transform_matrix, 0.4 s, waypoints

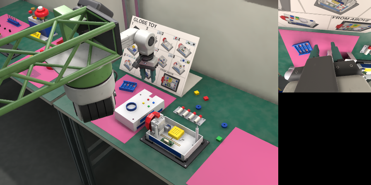R 805 360 73, 0 0 -100, 43 -90 0, 42. Base. Camera 25 -686 1068, 43 64 -64, 78 -62 -8
matrix: 0.902 0.432 -0.004 0.805 0.432 -0.902 -0.002 0.360 -0.005 0.000 -1.000 0.073; gripper: 0.042
base: 0.000 0.000 0.000

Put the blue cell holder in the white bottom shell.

matrix: 0.876 0.482 -0.001 0.744 0.482 -0.876 -0.004 0.440 -0.003 0.003 -1.000 0.050
